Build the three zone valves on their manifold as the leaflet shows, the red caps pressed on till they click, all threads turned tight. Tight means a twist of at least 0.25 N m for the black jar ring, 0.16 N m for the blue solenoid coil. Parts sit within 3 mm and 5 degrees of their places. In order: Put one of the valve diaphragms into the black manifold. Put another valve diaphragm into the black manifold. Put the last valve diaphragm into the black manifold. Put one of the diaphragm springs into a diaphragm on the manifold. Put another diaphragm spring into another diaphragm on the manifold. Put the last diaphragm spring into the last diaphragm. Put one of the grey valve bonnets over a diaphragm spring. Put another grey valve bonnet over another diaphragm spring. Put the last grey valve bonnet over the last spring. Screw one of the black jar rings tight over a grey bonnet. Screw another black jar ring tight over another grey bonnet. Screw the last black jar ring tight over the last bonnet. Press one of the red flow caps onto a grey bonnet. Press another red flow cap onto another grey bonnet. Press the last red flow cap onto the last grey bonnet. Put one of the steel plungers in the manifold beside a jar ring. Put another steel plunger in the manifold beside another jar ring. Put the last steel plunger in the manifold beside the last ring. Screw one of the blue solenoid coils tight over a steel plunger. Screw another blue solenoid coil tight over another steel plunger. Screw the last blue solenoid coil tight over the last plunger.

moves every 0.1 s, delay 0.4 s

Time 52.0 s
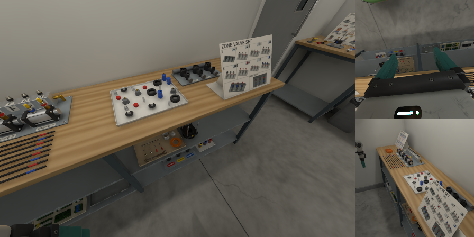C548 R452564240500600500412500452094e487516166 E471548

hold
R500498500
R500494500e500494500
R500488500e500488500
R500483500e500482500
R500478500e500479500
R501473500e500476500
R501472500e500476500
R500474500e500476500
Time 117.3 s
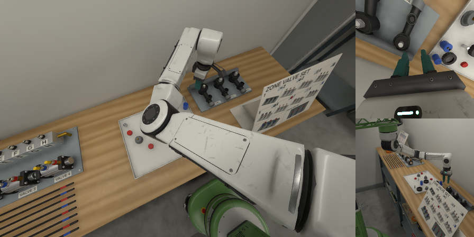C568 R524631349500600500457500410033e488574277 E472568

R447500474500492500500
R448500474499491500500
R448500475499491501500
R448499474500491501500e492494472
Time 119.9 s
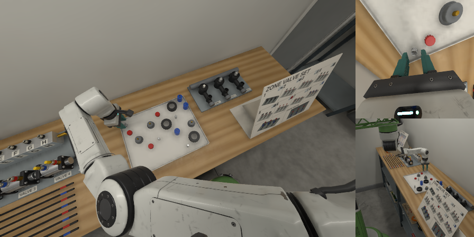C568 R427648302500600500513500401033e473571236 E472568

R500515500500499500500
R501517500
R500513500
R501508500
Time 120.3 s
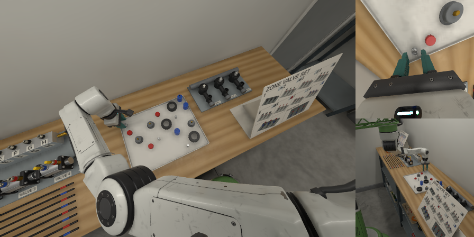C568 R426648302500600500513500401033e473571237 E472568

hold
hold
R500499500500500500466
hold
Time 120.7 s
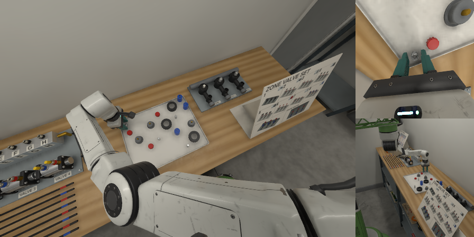C568 R427655302500600500514500401033e474573239 E472568

hold
hold
hold
hold
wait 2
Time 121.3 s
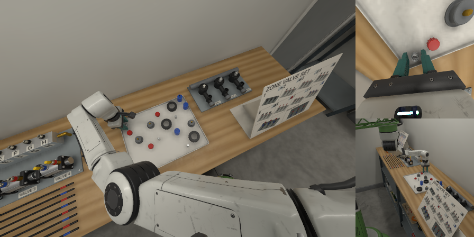C568 R427655303500600500514500401029e475573239 E472568

R500498500
R500492500
R500485500
R500480500
R500479500e494490493
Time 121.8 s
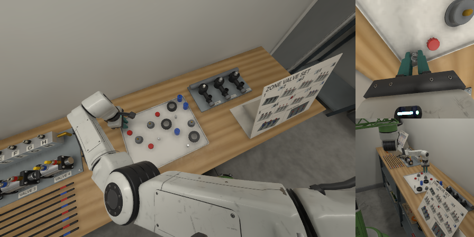C568 R427655303500600500514500401018e475573239 E472568

R500486500
R500494499
hold
hold
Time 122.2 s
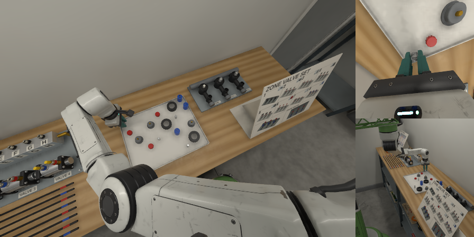C568 R427650303500600500514500401018e474572237 E472568

R510485505
R521471511
R535471517
R544482521e502502498
R550491525e503505504
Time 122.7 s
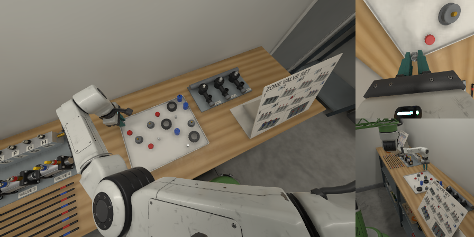C568 R427646302500600500514500401018e472570236 E472568

R552494525e504507509
R552497526e506510512
R551498525e506509515
R551499525e507509518
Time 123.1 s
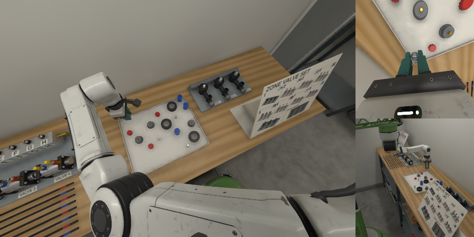C568 R440636309500600500514500401018e472570233 E472568

R552499525e507509520
R552500526e508509523
R551500526e509508525
R551500525e510507527
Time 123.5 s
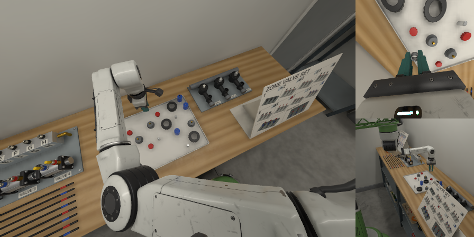C568 R461634319500600500514500401018e474573238 E472568

R551500525e511506529
R551500525e513506531
R552499526e515505532
R552499525e516504533
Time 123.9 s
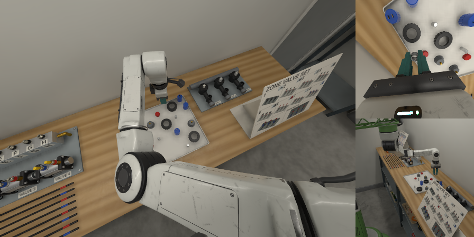C568 R483634330500600500514500401018e478576248 E472568

R551500525501500500500e518503534
R551500525e520502535
R550499525e522500536
R547499523e522500533
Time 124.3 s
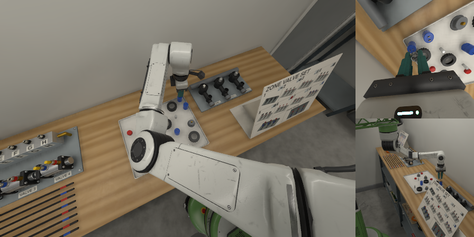C568 R504634340500600500514500401018e483579261 E472568

R540500519e520499528
R524500511
R508500504
hold
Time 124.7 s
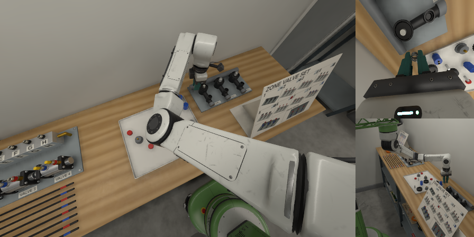C568 R525634351500600500514500401018e492580275 E472568

hold
R500499500
R500500500
R500505500
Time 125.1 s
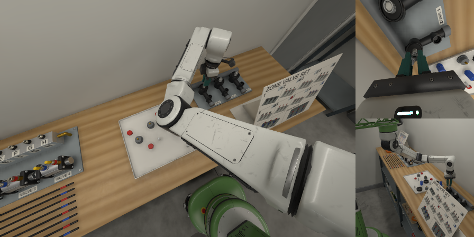C568 R536635356500600500514500401018e497579283 E472568

R500511500
R500513500
R500512500
R500509500
R500507500
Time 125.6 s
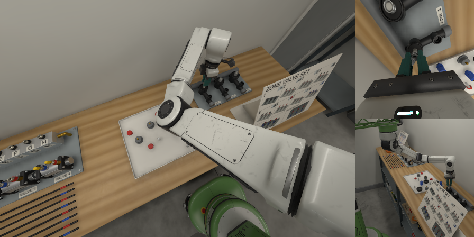C568 R536635356500600500514500401018e497580283 E472568

hold
hold
hold
R501500500500500500512
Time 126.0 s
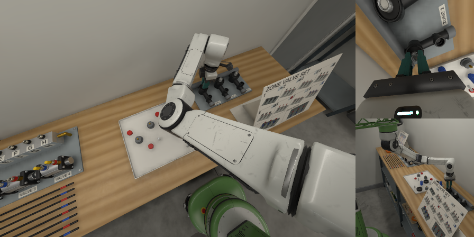C568 R536640356500600500514500401018e499581282 E472568

hold
hold
hold
hold
hold
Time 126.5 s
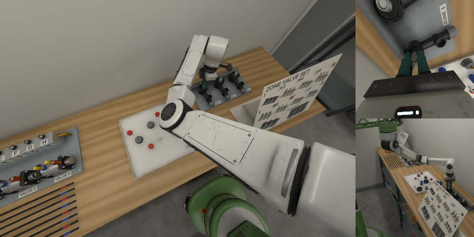C568 R536641356500600500514500401018e499582282 E472568

R499492499500500500515
R499477497
R495471487
R489478471e481499478
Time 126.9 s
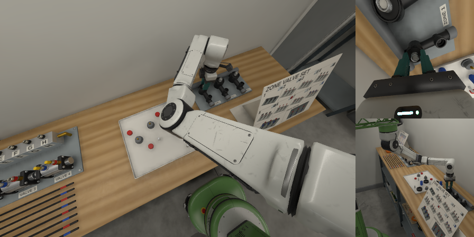C568 R536641356500600500514500401030e499582282 E472568

R484489458e478505464
R482496453e481508457
R483499452e484509453
R482500452e481501454
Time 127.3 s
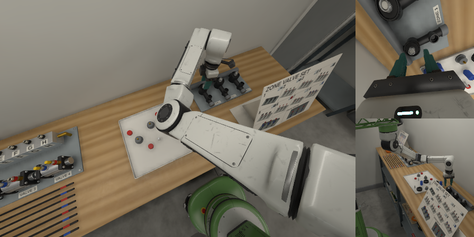C568 R535633352500600501514501401045e497580281 E472568

R482502451e479494455
R482504451e482494452
R483509452e489499450
R484516455
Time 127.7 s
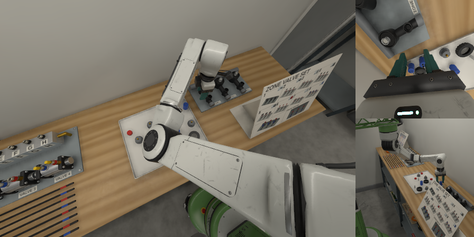C568 R528631333500600501514501401045e488583264 E472568

R486523463
R491530476
R496526488
R499514495
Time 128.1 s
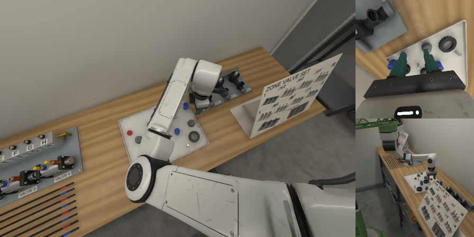C568 R520634314500600501514501401045e481582243 E472568

hold
hold
hold
R500510500
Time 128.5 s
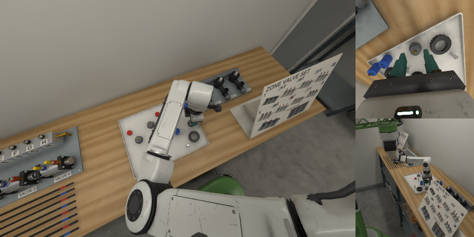C568 R517644305500600501514500401045e482584229 E472568

R500521500
R501524500e505505500
R501520500
R500511500
R500504500
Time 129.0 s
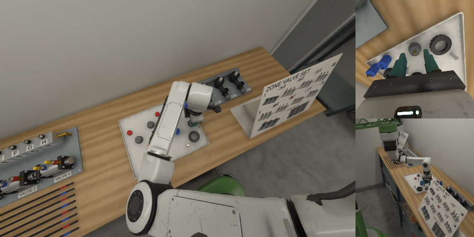C568 R517646305500600500514500401045e483585229 E472568

hold
R500500500500500500460
R500499500500500500460
R500499500500500500460
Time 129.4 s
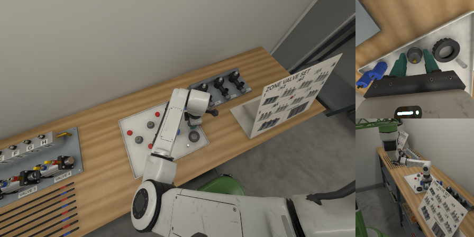C568 R517654305500600500514500401045e485587229 E472568

hold
R500500500500500500461
hold
R500498500
R500491500
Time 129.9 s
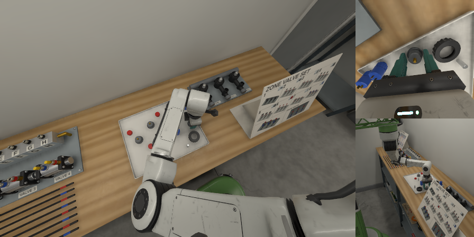C568 R517654305500600500514500401039e485587229 E472568

R500482500
R501474500
R501470500
R500469500e491490505
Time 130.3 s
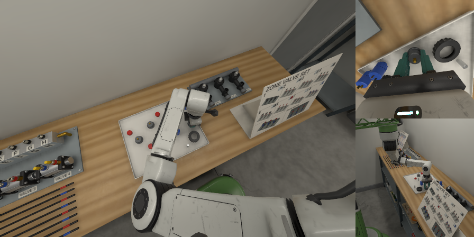C568 R517654305500600500514500401031e485587229 E472568

R500473499
R500483499
hold
hold
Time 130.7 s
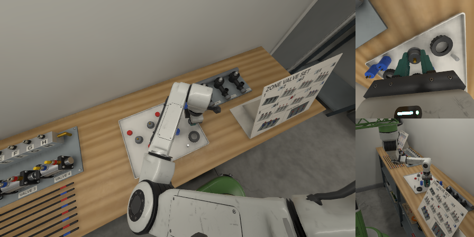C568 R517644305500600501514501401031e483585229 E472568

hold
hold
R512493513
R525488527
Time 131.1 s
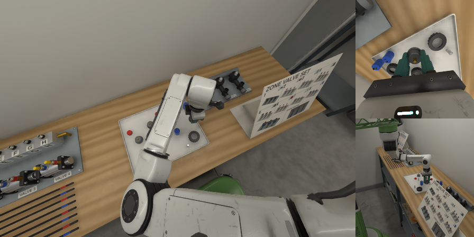C568 R517637305500600500514500401031e480582230 E472568

R535489537e509506553
R537494540e513505556
R538497541e518504555
R539498542e522503553
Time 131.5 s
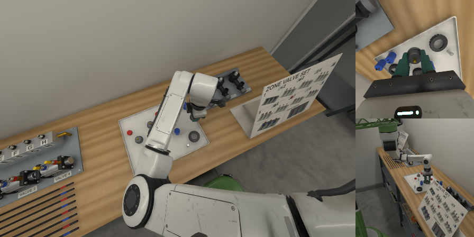C568 R520635308500600500514500401031e481582233 E472568

R539499542e524501552
R539500542e525499550
R539500542e527496548
R538499542e529492547
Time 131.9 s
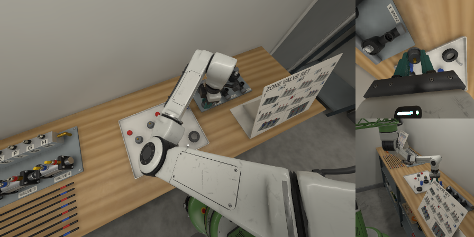C568 R536633325500600499514499401031e486585255 E472568

R538499542e531490545
R538500543e533488543
R538500543e535486541
R538499543e538484539
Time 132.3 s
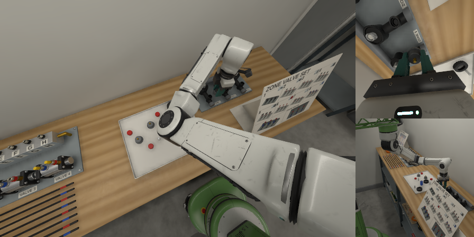C568 R552633342500600499514499401031e497584277 E472568

R538499542e541483537
R538499541e543481534
R535499538e542481529
R529499533e538482524
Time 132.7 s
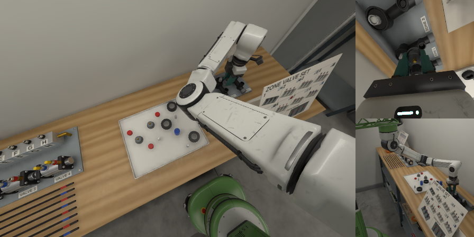C568 R568633359500600499514499401031e512579296 E472568

R517499520
hold
R499499502
hold
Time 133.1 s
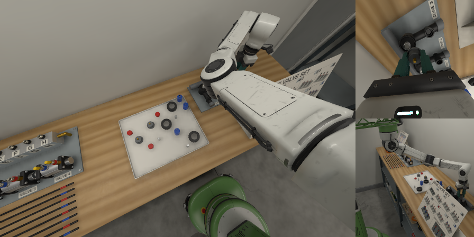C568 R584633375500600499514499401031e530572310 E472568

hold
hold
R499500500
R498500500
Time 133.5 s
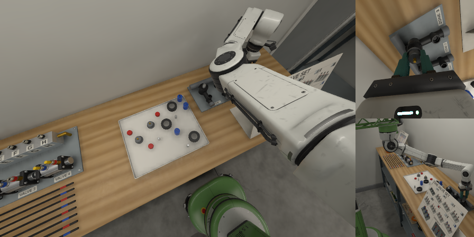C568 R587632378500600500514500401031e536568313 E472568

R498500500
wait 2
R500506500
R501512500
R501515499
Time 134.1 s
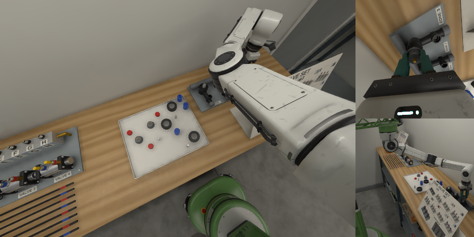C568 R586633379500600500514500401031e536569313 E472568

R500514499
R500511500
R500508500
hold
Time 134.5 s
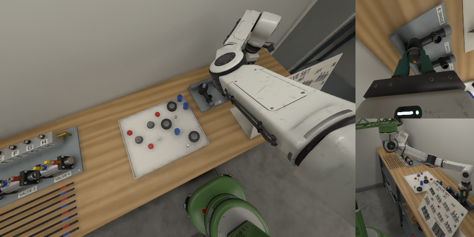C568 R586635379500600500514500401031e536569313 E472568

hold
hold
hold
hold
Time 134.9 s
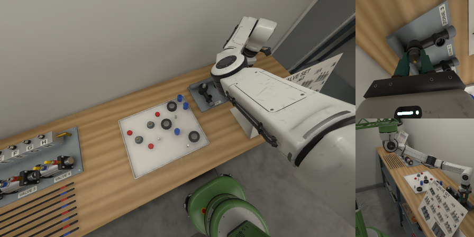C568 R586640379500600500514500401031e538571312 E472568

R501500500
hold
R501499499
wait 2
R500500500
R500500500500500500512
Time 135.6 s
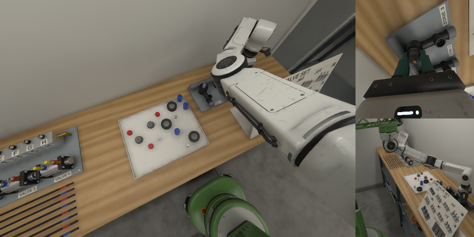C568 R587640379500600500514500401031e538571312 E472568

hold
hold
hold
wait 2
R500490500500500500503
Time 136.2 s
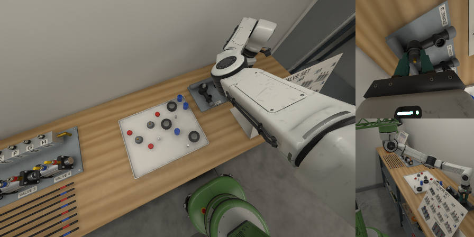C568 R587640378500600500514500401031e538571312 E472568

R499474499
R488470492
R469482481e463504486
R455495473e453511476
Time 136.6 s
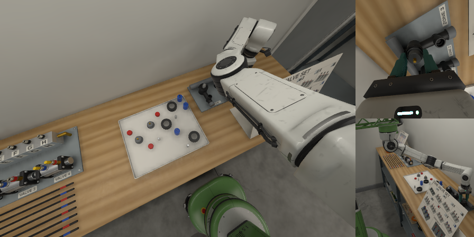C568 R587640378500600500514500401046e538571312 E472568

R451499470e453514470
R452500469e456515467
R451500469e459513466
R451501470e462511464
